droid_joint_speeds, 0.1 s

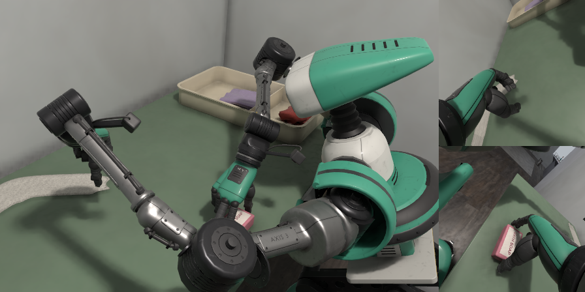R joints 141 8 -93 117 90 -48 40, 346 195 24, -1 2 -100, 23 97 1, 96, tips 15 -12 123, 24 104 125, 7 106 125, -10 40 66, -21 39 60. L joints 131 60 -77 75 119 -91 -43, 614 300 146, -1 -2 -100, -40 92 -1, 36, tips 15 -21 124, 24 -72 125, 6 -73 125, -10 -41 66, -21 -39 60. Torso joints 43. Base. Camera 170 860 644, 27 -81 -52, -93 -36 6

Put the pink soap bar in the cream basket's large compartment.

[0.00, 0.00, 0.00, 0.01, -0.01, 0.00, 0.01, 0.00, 0.000, 0.000, 0.000, 0.000, 0.000, 0.000, 0.000, 0.000, 0.000, 0.000, 0.000, 0.000, 0.000, 0.000, 0.000, 0.00, 0.00, 0.00, 0.01, 0.00, 0.00, 0.01, 0.62, 0.000, 0.000, 0.000, 0.000, 0.000, 0.000, 0.000, 0.000, 0.000, 0.000, 0.000, 0.000, 0.000, 0.000, 0.000, 0.001, 0.000, 0.000, 0.00]
